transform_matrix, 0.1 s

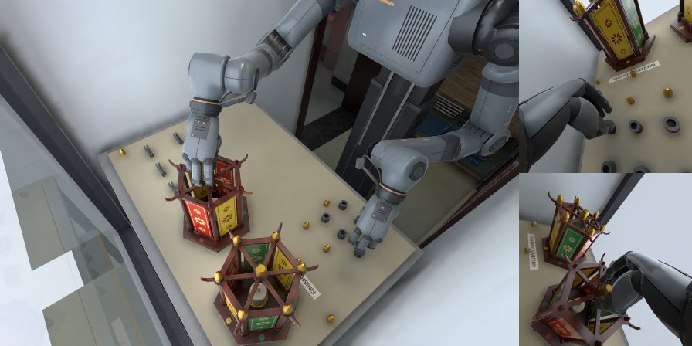R 670 -19 233, 3 0 -100, 74 67 3, 29, tips 17 24 124, 26 69 125, 6 70 125, -13 41 61. L 422 274 86, -1 -1 -100, -90 -43 1, 13, tips 16 -32 123, 25 -62 124, 6 -62 125, -13 -40 66. Base. Camera 827 353 748, -39 -47 -79, -80 60 4
right matrix: -0.670 0.741 0.033 0.670 0.742 0.671 0.003 -0.019 -0.020 0.027 -0.999 0.233; gripper: 0.029; thumb: 0.017 0.024 0.124; index: 0.026 0.069 0.125; middle: 0.006 0.070 0.125; ring: -0.013 0.041 0.061
left matrix: 0.426 -0.904 -0.005 0.422 -0.904 -0.426 -0.008 0.274 0.005 0.008 -1.000 0.086; gripper: 0.013; thumb: 0.016 -0.032 0.123; index: 0.025 -0.062 0.124; middle: 0.006 -0.062 0.125; ring: -0.013 -0.040 0.066
base: 0.000 0.000 0.000

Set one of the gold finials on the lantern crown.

right matrix: -0.671 0.741 0.033 0.670 0.742 0.671 0.003 -0.019 -0.020 0.027 -0.999 0.233; gripper: 0.030; thumb: 0.017 0.023 0.124; index: 0.026 0.070 0.125; middle: 0.006 0.070 0.124; ring: -0.013 0.040 0.066
left matrix: 0.426 -0.905 -0.005 0.422 -0.904 -0.426 -0.008 0.274 0.005 0.008 -1.000 0.086; thumb: 0.017 -0.032 0.123; index: 0.025 -0.061 0.124; middle: 0.006 -0.062 0.124; ring: -0.013 -0.040 0.067
